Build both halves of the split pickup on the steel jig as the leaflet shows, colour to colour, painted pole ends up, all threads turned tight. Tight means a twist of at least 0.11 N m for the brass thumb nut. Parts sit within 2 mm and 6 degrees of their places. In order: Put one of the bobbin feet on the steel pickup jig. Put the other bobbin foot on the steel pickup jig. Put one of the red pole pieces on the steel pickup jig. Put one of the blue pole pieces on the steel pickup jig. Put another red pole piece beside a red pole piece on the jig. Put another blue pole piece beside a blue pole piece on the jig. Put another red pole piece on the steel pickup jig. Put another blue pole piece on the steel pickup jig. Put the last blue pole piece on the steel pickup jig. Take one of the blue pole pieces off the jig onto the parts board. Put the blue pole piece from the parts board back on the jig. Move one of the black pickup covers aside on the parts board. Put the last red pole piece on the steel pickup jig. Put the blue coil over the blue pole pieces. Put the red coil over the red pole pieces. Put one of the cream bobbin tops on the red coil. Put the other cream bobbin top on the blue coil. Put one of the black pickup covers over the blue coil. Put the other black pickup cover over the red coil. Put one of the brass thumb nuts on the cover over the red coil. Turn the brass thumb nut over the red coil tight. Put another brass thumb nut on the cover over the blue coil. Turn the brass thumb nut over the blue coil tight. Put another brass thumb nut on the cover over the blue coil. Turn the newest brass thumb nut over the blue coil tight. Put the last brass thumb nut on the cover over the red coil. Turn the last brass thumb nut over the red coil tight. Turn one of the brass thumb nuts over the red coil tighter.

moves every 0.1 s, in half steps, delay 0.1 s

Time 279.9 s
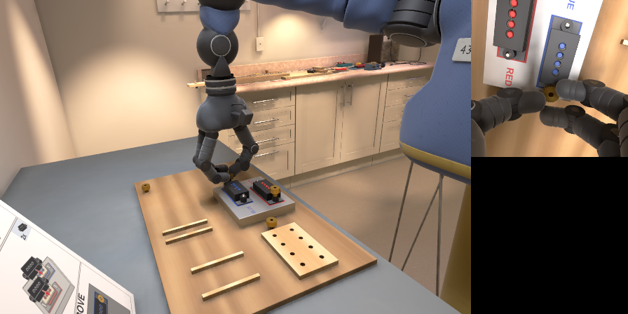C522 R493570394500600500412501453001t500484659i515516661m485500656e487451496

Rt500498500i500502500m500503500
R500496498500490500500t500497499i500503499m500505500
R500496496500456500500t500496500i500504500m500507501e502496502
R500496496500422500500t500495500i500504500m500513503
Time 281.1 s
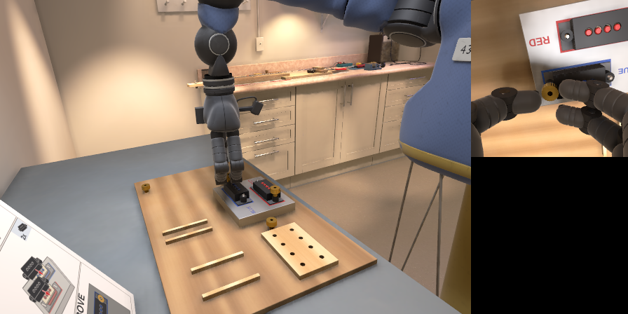C522 R492569392500600500528500404016t500480658i515519660m485518660e487447493

R506496494500404500500e502494498
R506496494500404500500
R508496496500404500500
R508498496502404500500e500494498
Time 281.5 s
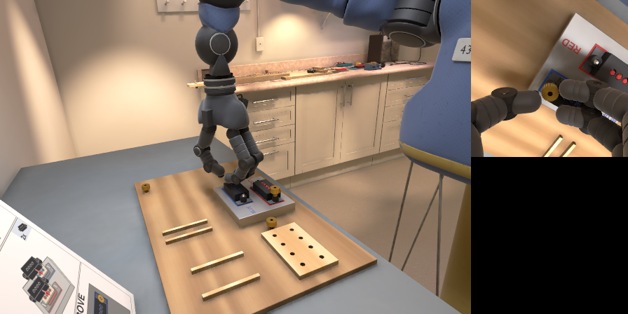C522 R492569391500600500585500448016t500480658i515519660m485518660e488445492

R508498498502404502500e502490496
R508498498500404500500e504492502
R508498500500404500500e504496506
R506496502500406500500e504496506
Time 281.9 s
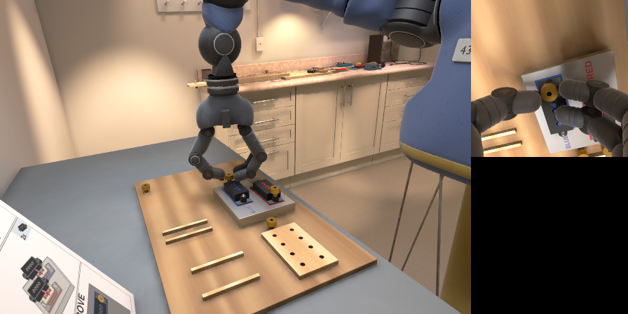C522 R494569391500600500598500519016t500480658i515519660m485518660e488443491

R506496502500406500500
R506498502500406500500
R506498502500408500500e504496506
R506498502500408500500
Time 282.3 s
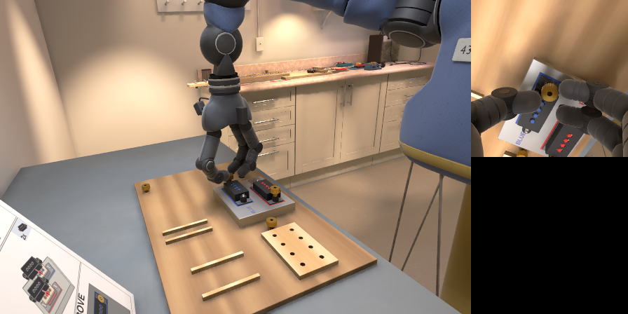C522 R495569392500600500561500580016t500480658i515519660m485518660e489442491

R504496504500408502500
R504498506500408502500e506496508
R502498504500408500500
R502496504502408500500
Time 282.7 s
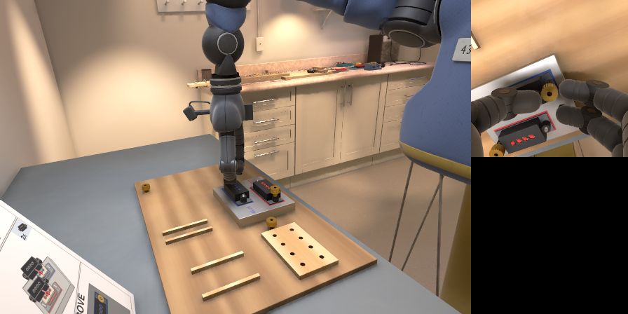C522 R495569393500600500494500600016t500480658i515519660m485518660e490440492

R500496504502408500500e504496506
R500498502500408500500
R498498502500408500500e506496508
R498498502500408500500
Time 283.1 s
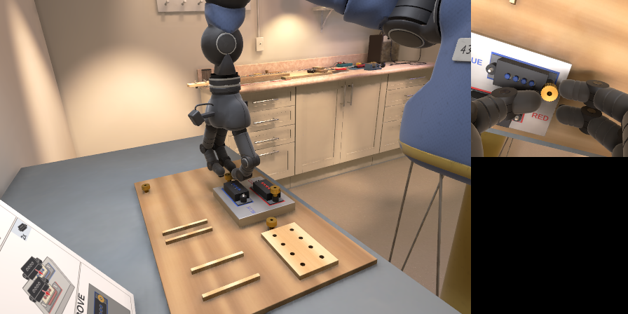C522 R495569394500600500430500572016t500480658i515519660m485518660e490438492

R498498502500408500500e504496504
R498500500500414500500t500504501i500496500m500496500
R500500500500448500500t500505501i500495500m500495500
R502500500i500495500m500495500
